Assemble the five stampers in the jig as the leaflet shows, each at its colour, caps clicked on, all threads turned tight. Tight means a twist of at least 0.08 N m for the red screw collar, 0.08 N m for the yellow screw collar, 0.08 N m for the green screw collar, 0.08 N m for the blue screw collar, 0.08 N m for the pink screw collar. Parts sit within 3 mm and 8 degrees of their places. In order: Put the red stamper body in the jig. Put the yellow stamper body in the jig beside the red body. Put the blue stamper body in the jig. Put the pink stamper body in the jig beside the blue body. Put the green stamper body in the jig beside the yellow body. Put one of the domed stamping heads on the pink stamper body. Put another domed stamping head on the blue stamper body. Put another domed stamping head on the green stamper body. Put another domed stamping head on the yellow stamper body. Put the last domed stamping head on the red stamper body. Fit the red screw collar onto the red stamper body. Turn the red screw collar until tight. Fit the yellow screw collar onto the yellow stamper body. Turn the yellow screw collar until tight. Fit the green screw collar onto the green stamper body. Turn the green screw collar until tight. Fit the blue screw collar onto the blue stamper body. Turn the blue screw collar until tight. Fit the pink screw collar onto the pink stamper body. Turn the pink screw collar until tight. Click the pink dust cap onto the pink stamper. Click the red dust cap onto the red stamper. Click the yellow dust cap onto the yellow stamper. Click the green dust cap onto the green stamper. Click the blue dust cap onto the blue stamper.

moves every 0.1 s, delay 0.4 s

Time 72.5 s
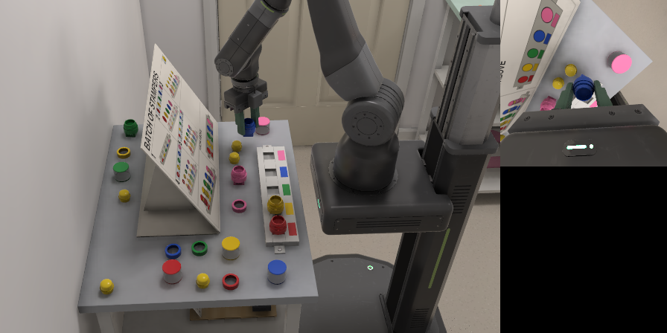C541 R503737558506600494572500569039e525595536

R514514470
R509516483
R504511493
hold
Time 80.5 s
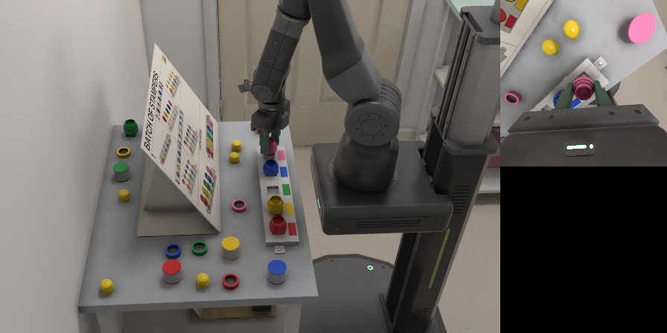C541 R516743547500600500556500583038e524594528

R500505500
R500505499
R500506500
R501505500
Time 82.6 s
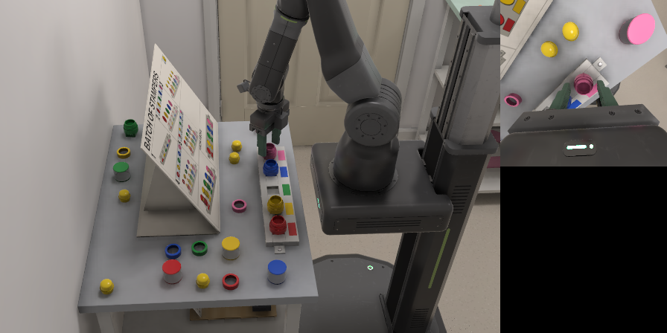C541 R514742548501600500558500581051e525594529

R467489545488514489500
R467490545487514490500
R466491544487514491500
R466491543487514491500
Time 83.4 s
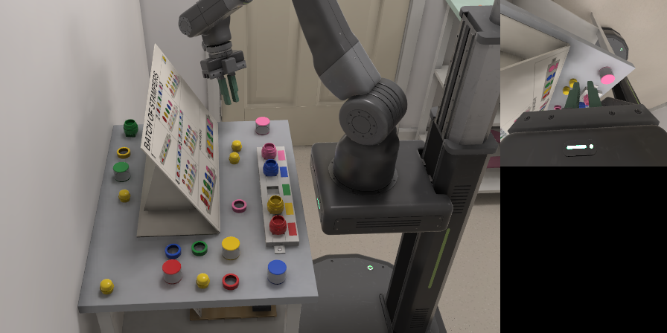C541 R488730583522591464584501554014e515607556

R466509492490507497500
R476513489492504498500
R486511492495502499500
R495506496
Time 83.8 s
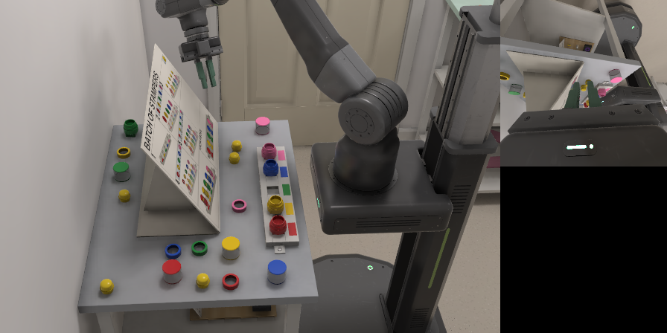C541 R472728596523578442593499537014e505625571

hold
R501499499
hold
R501501494
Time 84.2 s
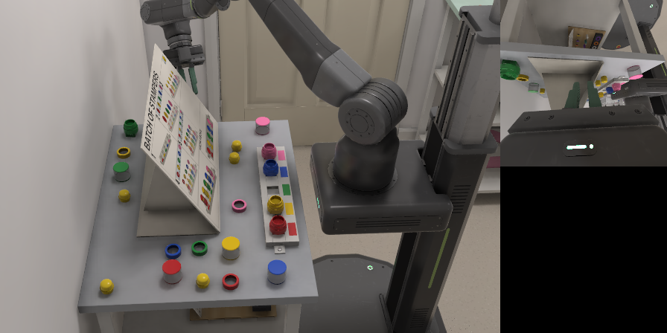C541 R461733593523570432595500531014e497637575

R503505485
R503508477
R503510475
R505508479
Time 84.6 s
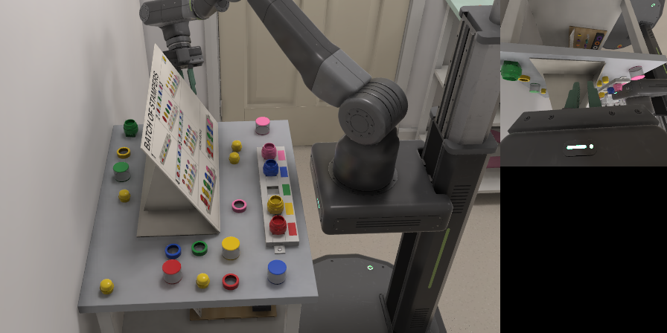C541 R460733593522570432595500531014e497638575

R510505487
R513501495
R514499499
R515499500
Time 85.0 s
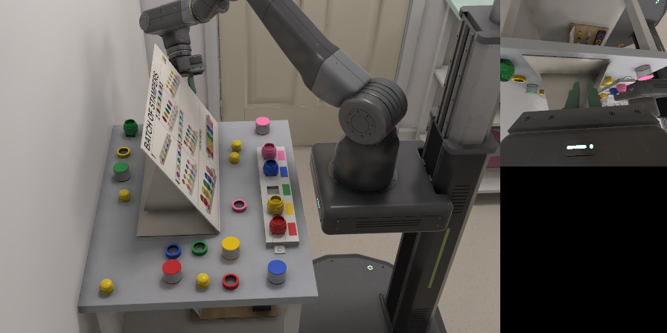C541 R461737585522570432595500531014e496635571

R516499500
R515499500
R514499500
R509499500
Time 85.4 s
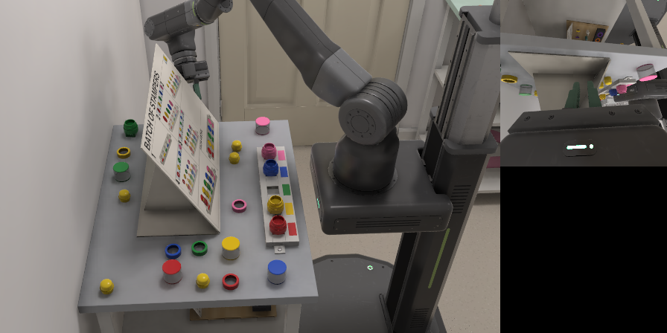C541 R466738582522570432595500531014e498633571

R501499499
R496496506
R496490519
R499487527
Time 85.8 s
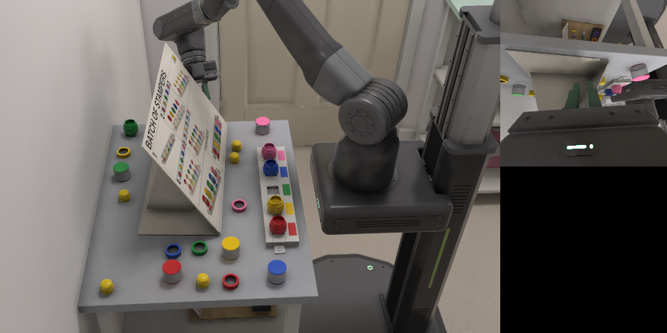C541 R472738582522570432595500531014e500630571

R500488524
R500492515
R500496506
hold
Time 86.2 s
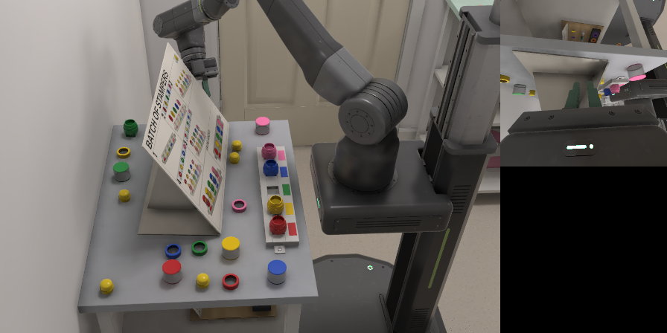C541 R471737586522570432595500531014e501631573

hold
hold
hold
hold
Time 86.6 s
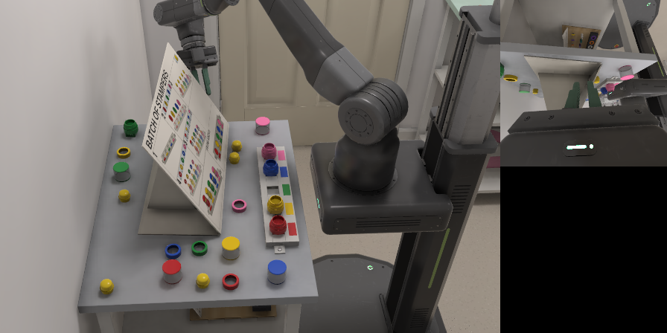C541 R470733593522570432595500531014e502633576

R501499498
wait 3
R490494498503505501540
R476490495506510502540
R459493491510517502540
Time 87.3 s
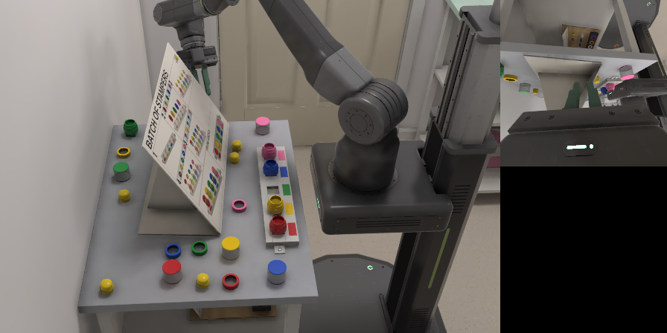C541 R470733593522570432595500531014e502633576

R446500489513524502536
R438505487515528501500
R438506486516530499500
R442506482516533497500
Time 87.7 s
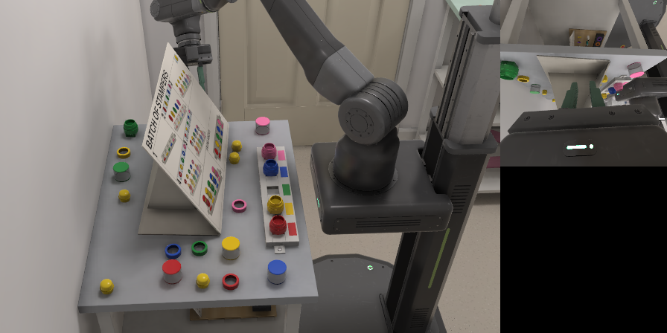C541 R463731592514574434598500521033e502631574

R450505479515535496500
R461503477514534495500
R471503477513532494500
R481506480510526494500
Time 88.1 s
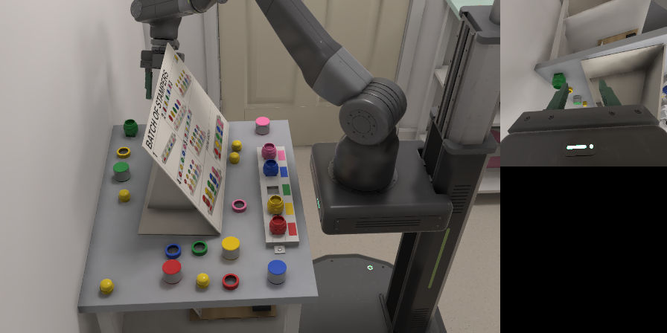C541 R437733586491587451598499480058e499627565

R488509486506518496500
R495508493503509498500
R499503497501503500500
hold
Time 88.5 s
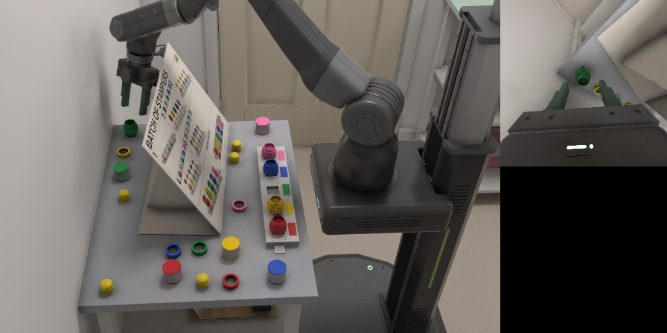C541 R422735576481595476577500437058e495623550

hold
R502511499
R502523499
R501526499
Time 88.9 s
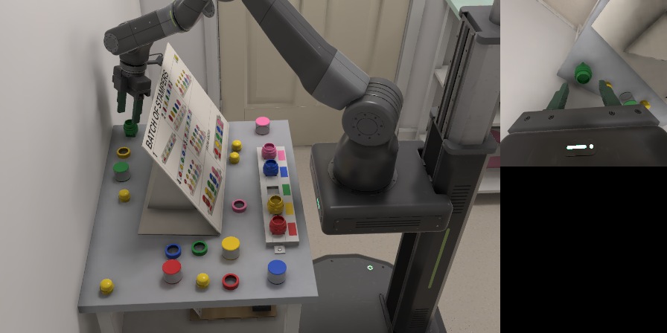C541 R419738574481597482569500428058e492623545

R501519499
R501511499
R502505499500500500475
hold
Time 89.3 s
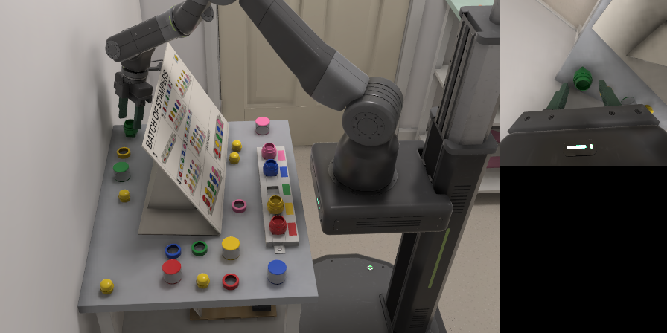C541 R420745574481597482569500428058e491625546

hold
hold
hold
hold
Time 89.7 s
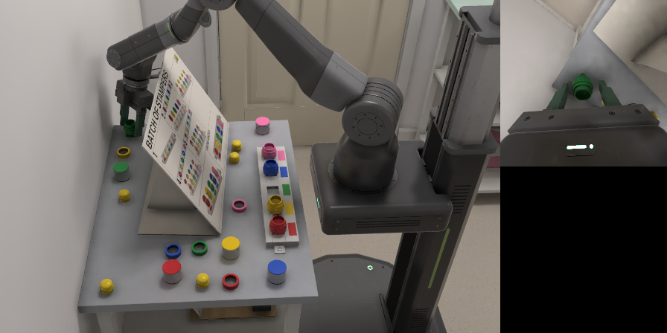C541 R420749574481597482569500428058e488629547

R501497500
R501486500
R502472500
R504458499
R505449499
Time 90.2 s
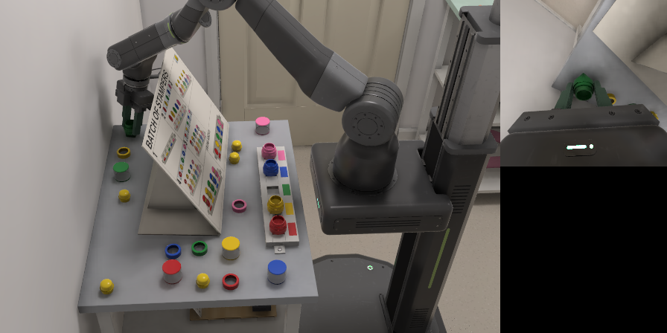C541 R420749574481597482569500428039e488629547

R506442500500498500500
R506440500500495500500
R505442493500493499500
R506445484500493499500
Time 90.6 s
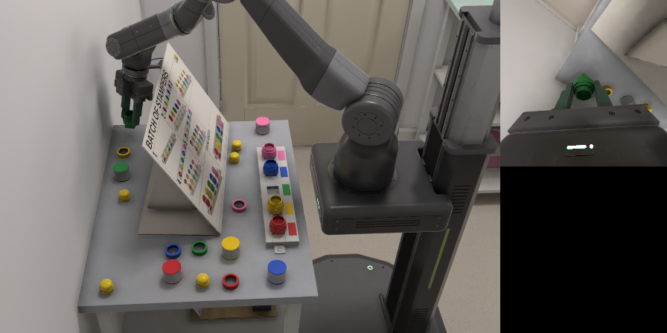C541 R420739574481597482569500428039e493623546

R512446478500490500500
R521446475500485500500
R527448473500481500500
R531451471500479500500
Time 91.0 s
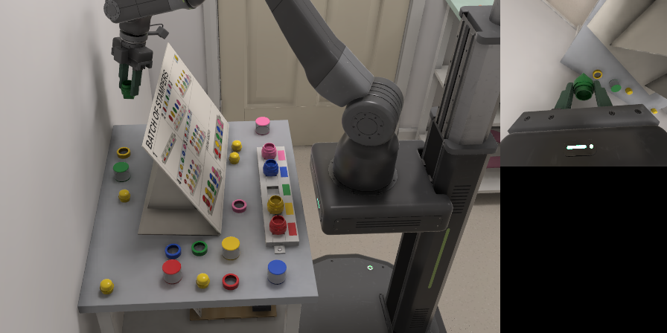C541 R423714573482597481573500432039e502612542

R537457471499478500500
R542463470499477500500
R546478471499477499500
R548494472500477499500
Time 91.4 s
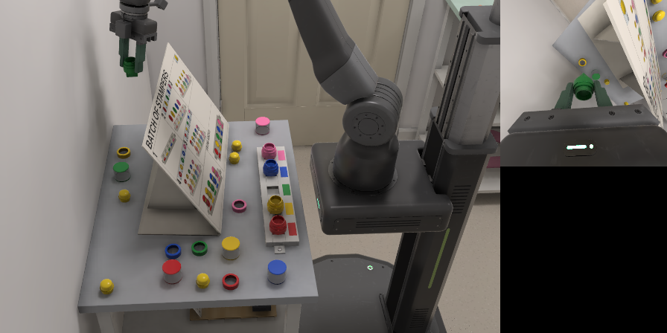C541 R430692563486597479585501448039e515601535

R548514473500478499500
R547528473500478500500
R545536474500479500500
R544539475500479500500
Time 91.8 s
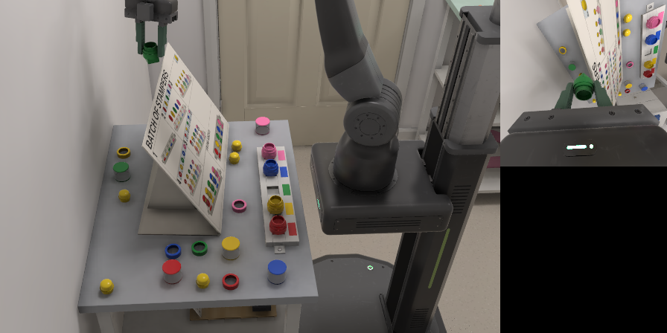C541 R447677551494597475598501479039e531591528

R543540476500480500500
R543541477500480499500
R543540477500480500500
R542541477500481500500
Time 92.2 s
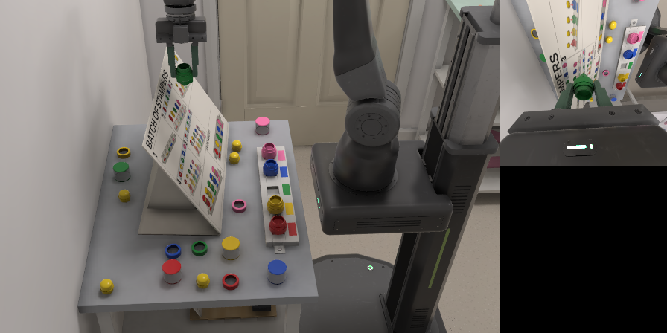C541 R467687540503597474599500511039e542587523

R542541478500481500500
R542541478500481500500
R541541478500481500500
R540542479500482500500
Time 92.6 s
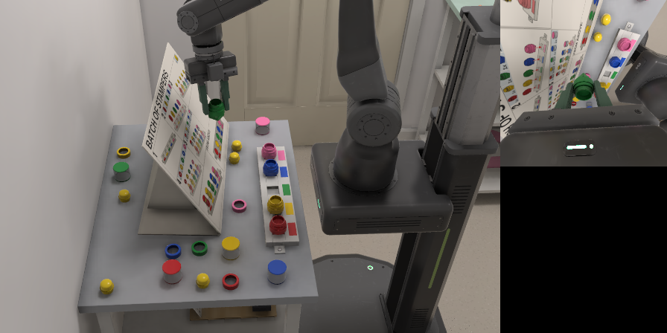C541 R485705530510597476592500540039e545586520

R536541482500484500500
R531538484500486500500
R522532489500490500500
R514524493500494500500
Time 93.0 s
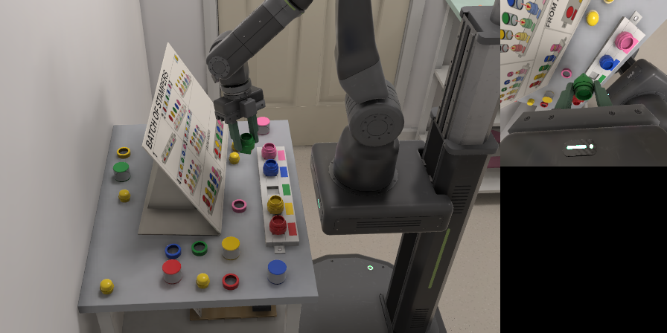C541 R503723521517597480577500564039e541587517

R507513497500497500500
hold
hold
hold
